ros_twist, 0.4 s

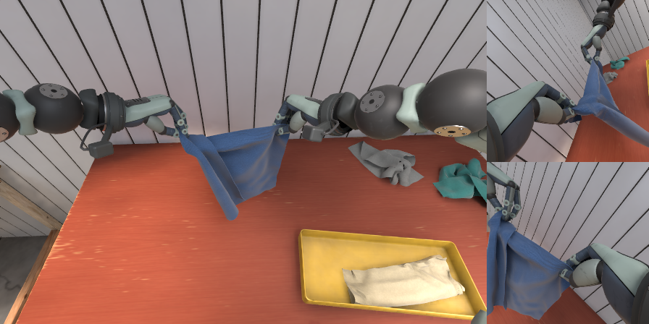R 478 -92 1209, 13 42 -90, 94 24 25, 0, tips 12 38 103, 19 43 106, 3 38 106, -11 38 102. L 480 99 1210, 6 -47 -88, -63 67 -40, 0, tips 10 -37 104, 18 -40 105, 3 -40 105, -10 -38 102. Base. Head -3 50. Camera 131 -4 1531, 64 -3 -77, -5 -100 0

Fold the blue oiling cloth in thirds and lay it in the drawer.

right_twist: {linear: {x: -0.020, y: -0.001, z: -0.001}, angular: {x: 0.00, y: 0.00, z: 0.00}}
right_gripper: {position: 0.000}
right_thumb: {thumb_x: 0.000, thumb_y: 0.000, thumb_z: 0.000}
right_index: {index_x: 0.000, index_y: 0.000, index_z: 0.000}
right_middle: {middle_x: 0.000, middle_y: 0.000, middle_z: 0.000}
right_ring: {ring_x: 0.000, ring_y: 0.000, ring_z: 0.000}
left_twist: {linear: {x: -0.020, y: 0.006, z: 0.001}, angular: {x: -0.46, y: 0.03, z: -0.44}}
left_gripper: {position: 0.000}
left_thumb: {thumb_x: 0.000, thumb_y: 0.000, thumb_z: 0.000}
left_index: {index_x: 0.000, index_y: 0.000, index_z: 0.000}
left_middle: {middle_x: 0.000, middle_y: 0.000, middle_z: 0.000}
left_ring: {ring_x: 0.000, ring_y: 0.000, ring_z: 0.000}
cmd_vel: {linear: {x: 0.000, y: 0.000}, angular: {z: 0.000}}
head: {pan: 0.00, tilt: 0.00}
